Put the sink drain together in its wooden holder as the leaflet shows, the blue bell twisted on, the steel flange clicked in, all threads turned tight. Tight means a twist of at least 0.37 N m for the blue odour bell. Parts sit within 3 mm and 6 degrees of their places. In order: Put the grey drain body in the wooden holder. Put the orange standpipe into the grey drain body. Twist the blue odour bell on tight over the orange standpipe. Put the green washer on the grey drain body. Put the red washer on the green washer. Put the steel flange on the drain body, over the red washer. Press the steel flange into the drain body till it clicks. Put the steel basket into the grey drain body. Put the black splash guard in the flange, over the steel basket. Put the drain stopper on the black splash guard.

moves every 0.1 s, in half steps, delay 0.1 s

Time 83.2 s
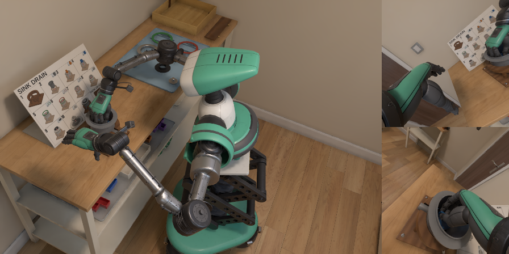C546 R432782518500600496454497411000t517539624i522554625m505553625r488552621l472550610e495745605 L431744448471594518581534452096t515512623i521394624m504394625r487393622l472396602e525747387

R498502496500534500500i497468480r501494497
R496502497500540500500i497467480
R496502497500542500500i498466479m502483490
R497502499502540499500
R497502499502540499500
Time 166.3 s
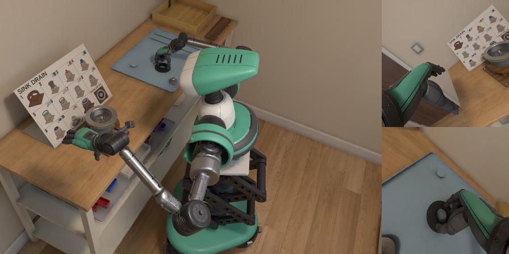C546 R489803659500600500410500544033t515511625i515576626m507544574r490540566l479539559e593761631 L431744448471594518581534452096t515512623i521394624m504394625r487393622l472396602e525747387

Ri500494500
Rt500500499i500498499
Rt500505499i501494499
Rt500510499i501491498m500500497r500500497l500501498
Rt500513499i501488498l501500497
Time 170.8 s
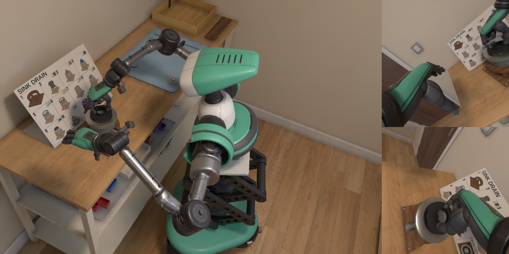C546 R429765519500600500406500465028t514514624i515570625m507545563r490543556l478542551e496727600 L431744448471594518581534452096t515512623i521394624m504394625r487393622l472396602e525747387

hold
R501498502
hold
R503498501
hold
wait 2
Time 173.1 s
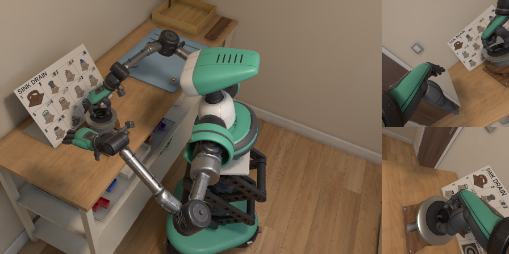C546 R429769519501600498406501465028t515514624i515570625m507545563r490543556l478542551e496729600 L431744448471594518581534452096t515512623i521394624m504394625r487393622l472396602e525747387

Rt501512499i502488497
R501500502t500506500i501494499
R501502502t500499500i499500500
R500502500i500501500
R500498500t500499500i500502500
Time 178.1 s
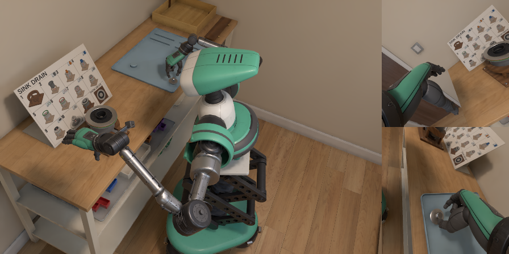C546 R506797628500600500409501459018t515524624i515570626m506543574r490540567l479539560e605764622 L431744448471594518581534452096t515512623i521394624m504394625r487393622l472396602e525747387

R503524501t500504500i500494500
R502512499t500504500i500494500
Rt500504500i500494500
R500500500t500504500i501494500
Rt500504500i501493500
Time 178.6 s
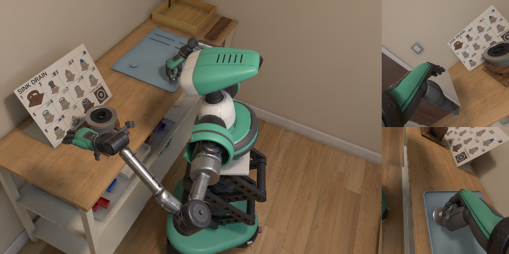C546 R506801628501600500409501459009t515529625i515561626m506543574r490540567l479539560e606763621 L431744448471594518581534452096t515512623i521394624m504394625r487393622l472396602e525747387

Rt500503499i501496498r500500499l500500499
Rt500508498i501492497m500500498r500500497l500500498
Rt501512496i502488495m500500497l501500497
Rm500500497r500500497
Rt501512497i502488496m500500497r500500497l501501497
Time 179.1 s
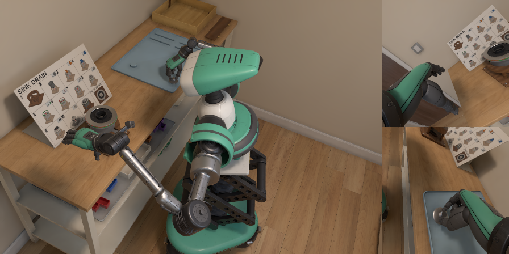C546 R506801628501600500409501459007t515530624i516559625m506543572r490540564l479539558e606763621 L431744448471594518581534452096t515512623i521394624m504394625r487393622l472396602e525747387

Rm500500497r500500497
Rm500500497r500500497l500500498
R500496500m500500497r500500497l500500498
R500492500
R496480497m500500497r500501497l500501498e497508504
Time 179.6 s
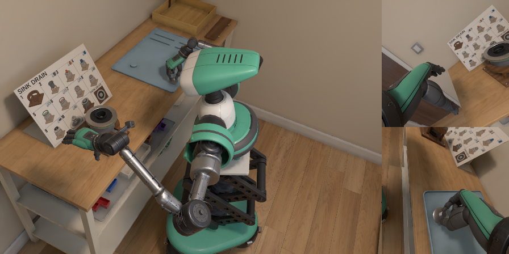C546 R506801628501600500409501459007t515530624i516559625m506544568r491540560l479540554e606763621 L431744448471594518581534452096t515512623i521394624m504394625r487393622l472396602e525747387

R495464494
R483452477499500503500t502512497m500500497l500501498
R467450454m500500497r499501499
R449452431500502500500
R443456418e447480543
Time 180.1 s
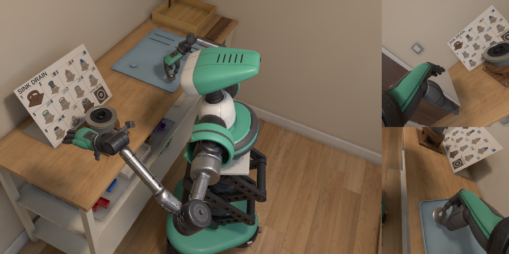C546 R501791622499600500409499459007t516530624i516559625m507544564r490541557l478541552e603763624 L431744448471594518581534452096t515512623i521394624m504394625r487393622l472396602e525747387

R439460414m500501499r500501499l500501499e437480544
R438462412e425476547
R438462412500502500500e417470544
R438460412
R441462413
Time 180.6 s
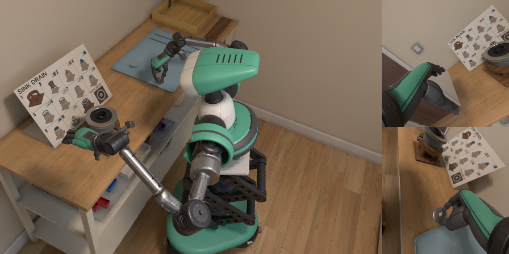C546 R486781600500600500408500460007t516530624i516559625m507545562r490542556l478542551e586757635 L431744448471594518581534452096t515512623i521394624m504394625r487393622l472396602e525747387

R439462414501502502500
R439460414
R438460412
R438460412498502501500
R440462411e384454484
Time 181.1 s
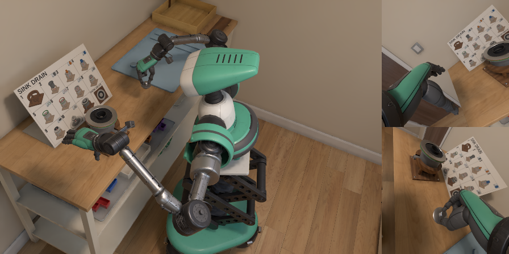C546 R471771578500600501408501461007t516530624i516559625m507545562r490542556l478542551e558746641 L431744448471594517581534452096t515512623i521394624m504394625r487393622l472396602e525747387

R441462413499502503500e390450473
R441460413501502502500e396448463 Le500502500
R441464413e395454452
R436464413500502500500e400458444
R436464411499502503500e411458438
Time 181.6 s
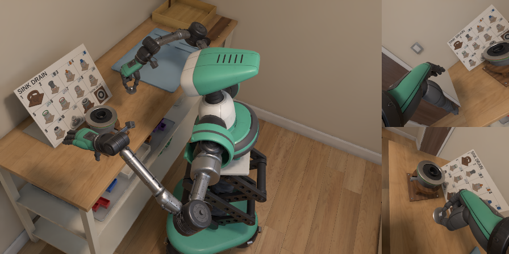C546 R455762556501600501407501462007t516530624i516559625m507545562r490542556l478542551e529734633 L431744448471594517581534452096t515512623i521394624m504394625r487393622l472396602e525747387

R439474409e417464433
R439482409499502503500e421472427
R436492408e426474420
R436498411
R440502416501502502500
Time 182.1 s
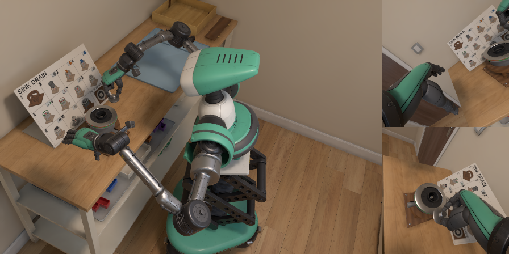C546 R440756533501600500407501464007t516530624i516559625m507545562r490542556l478542551e508725615 L431744448471594517581534452096t515512623i521394624m504394625r487393622l472396602e525747387

R449508431
R465516450
R480518472
hold
R497504499
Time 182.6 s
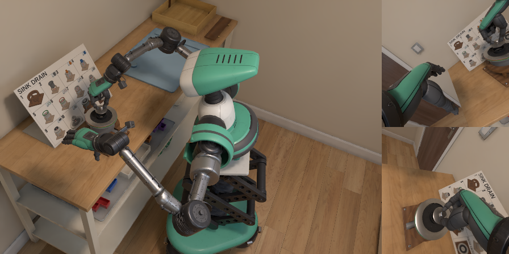C546 R430759519500600500406500465007t516530624i516559625m507545562r490542556l478542551e497724599 L431744448471594518581534452096t515512623i521394624m504394625r487393622l472396602e525747387

hold
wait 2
R499502503
R498506501
R498510501
R500510500
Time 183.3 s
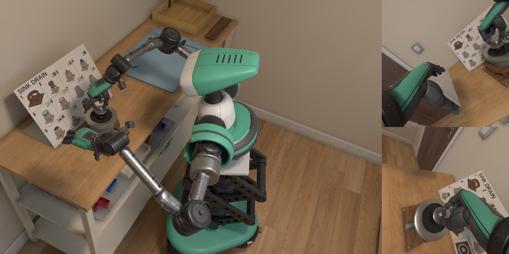C546 R429760519500600500406500465007t516530624i516559625m507545562r490542556l478542551e497725599 L431744448471594518581534452096t515512623i521394624m504394625r487393622l472396602e525747387

R501510502
R501510502
R500510500499500498500
R500510500t503512497i501489497r500501500
R502510499
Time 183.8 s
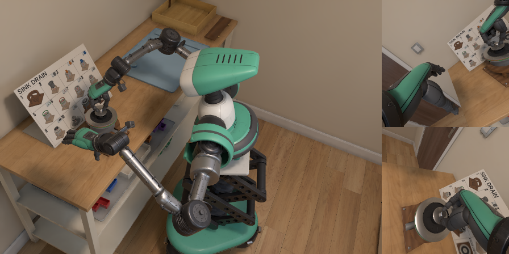C546 R429763519500600500406500465007t516530624i516559625m507545562r490542556l478542551e497726600 L431744448471594518581534452096t515512623i521394624m504394625r487393622l472396602e525747387

R502510499
R500510500
R500510500t499508498i501491497
R500510500t499504499i501494498m500500501r500500501l500499501
R501512502t498506498i501493498m500500502l501499502
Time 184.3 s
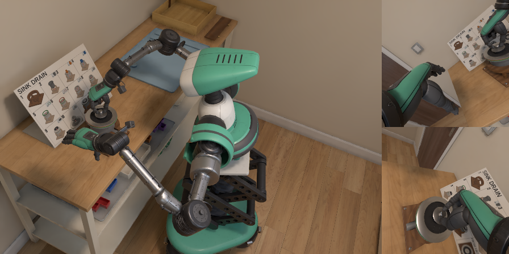C546 R429765519500600500406500465007t518531624i515560626m507545562r490543556l478542551e496728600 L431744448471594518581534452096t515512623i521394624m504394625r487393622l472396602e525747387

R501510502t499507498i501492498
Rt499509498i501491498l501500500
Rt499510497i501490497m500500499
Rt500511497i502489496r499500499l500501499
hold
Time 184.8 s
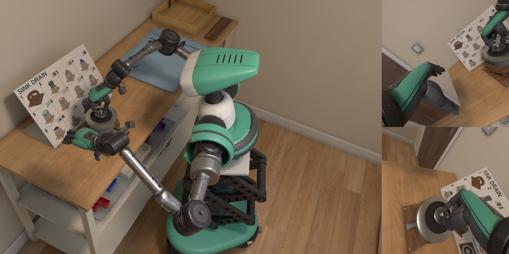C546 R429766519500600500406500465006t517531624i516559626m507545564r490543557l479541552e496728600 L431744448471594518581534452096t515512623i521394624m504394625r487393622l472396602e525747387

Rt500511497
R501506502t500506499i501494499
R501508502t499500500i500500501r501500500e503494501
Rt500499500i500501500e502494499
Rt500498500i500502500
R498498501t500498500i499503500
R498480501t500497500i499503500
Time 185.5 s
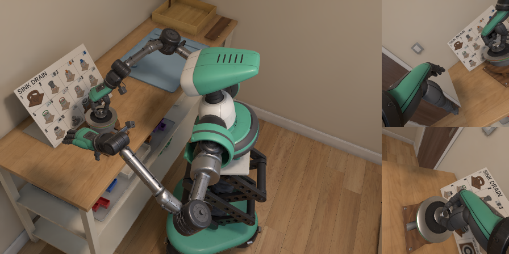C546 R429766519500600500406500465009t517529624i516560626m507545563r490543556l478542551e497727600 L431744448471594518581534452096t515512623i521394624m504394625r487393622l472396602e525747387

R509458505t499492500i499512500m500498503r499500503l501498502
R529440510t499487500i500515499m500499507r499499504l500499502
R551434518t499484500i500518500m500499507l500498505
R565434525t499485500i500515500m500500506r500497504
R568440525t499491500m500500505r500498504e536474534
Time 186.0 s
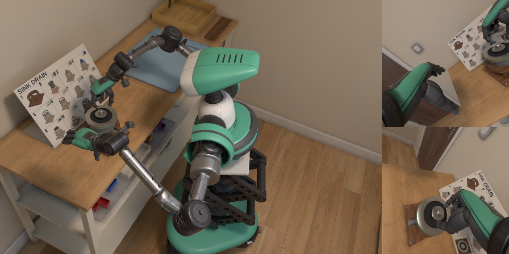C546 R434756521500600500406500465029t516516625i515576625m507543569r490542560l478540554e499723602 L431744448471594518581534452096t515512623i521394624m504394625r487393622l472396602e525747387

R565444525t500497500r500499505l500500502e537474531
R554454521r500500502
R540464514r500500502l501500502
R524478509
R511490504
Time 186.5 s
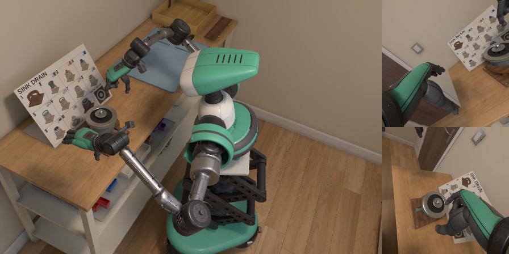C546 R449744527500600500406500465041t515508625i515585626m507543574r490540565l478539558e507718610 L431744448471594518581534452096t515512623i521394624m504394625r487393622l472396602e525747387

Rl500500501
R500500500
hold
hold
hold
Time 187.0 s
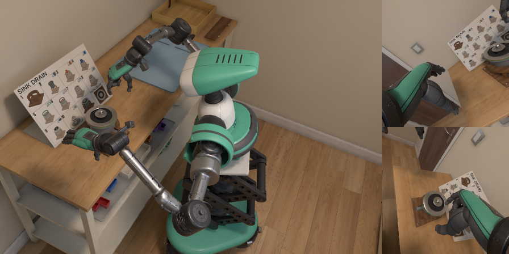C546 R450742527500600500406500465041t515508625i515585626m507543574r490540566l478539559e508718610 L431744448471594518581534452096t515512623i521394624m504394625r487393622l472396602e525747387

hold
hold
hold
hold
hold
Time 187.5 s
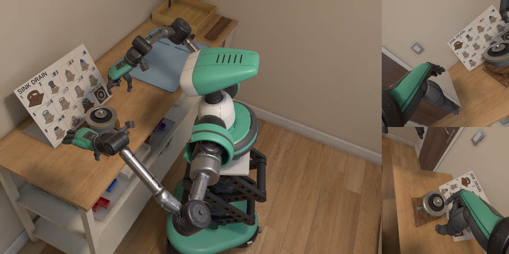C546 R450742527501600500407500465041t515508625i515585626m507543574r490540566l478539559e508718610 L431744448471594518581534452096t515512623i521394624m504394625r487393622l472396602e525747387

done
